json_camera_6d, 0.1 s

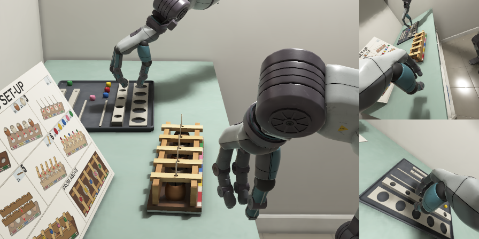R -142 -117 1493, -2 92 38, -100 0 -6, 25, tips 21 35 154, 34 81 154, 9 81 154. L 104 129 786, -1 92 38, 40 36 -84, 20, tips 21 -38 153, 30 -78 155, 6 -78 154. Base. Camera 559, 2 -92 -38
{"right": {"position": [-0.142, -0.117, 1.493], "rotation": [0.057, 0.381, -0.923, -0.998, 0.004, -0.060], "gripper": 0.025, "thumb": [0.021, 0.035, 0.154], "index": [0.034, 0.081, 0.154], "middle": [0.009, 0.081, 0.154]}, "left": {"position": [0.104, 0.129, 0.786], "rotation": [0.915, -0.145, 0.377, 0.403, 0.357, -0.843], "gripper": 0.020, "thumb": [0.021, -0.038, 0.153], "index": [0.030, -0.078, 0.155], "middle": [0.006, -0.078, 0.154]}, "base": [0.000, 0.000, 0.000]}

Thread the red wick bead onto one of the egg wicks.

{"right": {"position": [-0.160, -0.123, 1.523], "rotation": [-0.104, 0.381, -0.919, -0.994, -0.067, 0.085], "gripper": 0.025, "thumb": [0.021, 0.035, 0.154], "index": [0.034, 0.081, 0.154], "middle": [0.009, 0.081, 0.154]}, "left": {"position": [0.104, 0.129, 0.786], "rotation": [0.915, -0.145, 0.377, 0.403, 0.357, -0.843], "gripper": 0.020, "thumb": [0.021, -0.038, 0.153], "index": [0.030, -0.078, 0.155], "middle": [0.006, -0.078, 0.154]}, "base": [0.000, 0.000, 0.000]}
